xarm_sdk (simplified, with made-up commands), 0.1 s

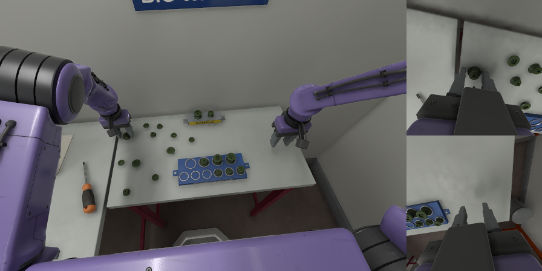R 424 -310 92, 0 0 -100, 1 -100 0, 38. L 563 271 22, 0 0 -100, 1 -100 0, 39. Base. Head -6 57. Camera 121 -7 636, 55 -6 -84, -10 -99 0
right.set_servo_cartesian([423.7, -310.5, 91.8, 179.9, -0.2, 0.4])
right.set_gripper_position(345)
left.set_servo_cartesian([562.9, 270.7, 21.9, -180.0, -0.1, 0.5])
left.set_gripper_position(350)
base.move(0.0, 0.0, 0.0)
head.move(-5.7, 56.6)

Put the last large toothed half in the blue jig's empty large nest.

right.set_servo_cartesian([423.5, -310.6, 91.7, 179.9, -0.2, 0.4])
left.set_servo_cartesian([563.0, 270.7, 21.8, -180.0, -0.1, 0.5])
left.set_gripper_position(0)
head.move(-5.8, 56.6)
